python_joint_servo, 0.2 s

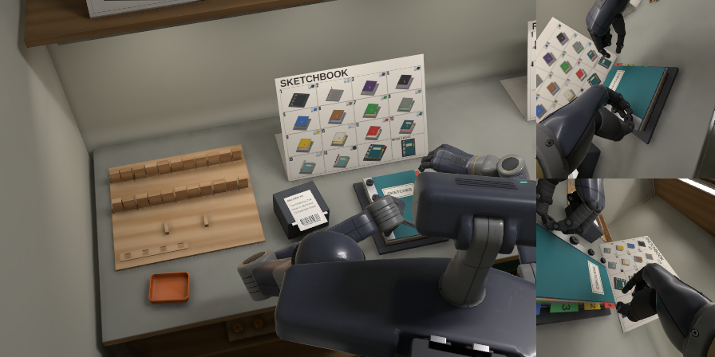R joints 2 49 -19 42 78 -61 -99, 659 27 97, 38 41 -83, 4 89 45, 9, tips 15 30 124, 15 64 126, 6 44 74, -10 40 66, -21 39 60. L joints 48 41 -90 106 14 -76 42, 478 106 64, 2 7 -100, -98 18 -1, 12, tips 15 -33 124, 24 -60 125, 6 -61 125, -10 -43 56, -22 -41 51. Torso joints 603. Base. Camera -494 141 1422, 61 18 -77, 23 -97 -4
right.servo_j([0.029, 0.849, -0.330, 0.725, 1.369, -1.056, -1.722])
right.gripper.move(0.009)
right.move_thumb(0.015, 0.030, 0.124)
right.move_index(0.015, 0.064, 0.126)
right.move_middle(0.006, 0.044, 0.074)
right.move_ring(-0.010, 0.040, 0.066)
right.move_little(-0.021, 0.039, 0.060)
left.servo_j([0.829, 0.713, -1.577, 1.846, 0.240, -1.326, 0.734])
left.gripper.move(0.012)
left.move_thumb(0.015, -0.033, 0.124)
left.move_index(0.024, -0.060, 0.125)
left.move_middle(0.006, -0.061, 0.125)
left.move_ring(-0.010, -0.043, 0.056)
left.move_little(-0.022, -0.041, 0.051)
torso.move(0.603)
base.move(0.000, 0.000, 0.000)

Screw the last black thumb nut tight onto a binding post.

right.move_index(0.016, 0.064, 0.126)
left.servo_j([0.857, 0.704, -1.576, 1.844, 0.265, -1.297, 0.719])
left.gripper.move(0.000)
left.move_thumb(0.015, -0.043, 0.121)
left.move_index(0.023, -0.056, 0.123)
left.move_middle(0.006, -0.056, 0.123)
left.move_ring(-0.011, -0.043, 0.056)
left.move_little(-0.021, -0.041, 0.051)
base.move(0.000, 0.000, 0.001)
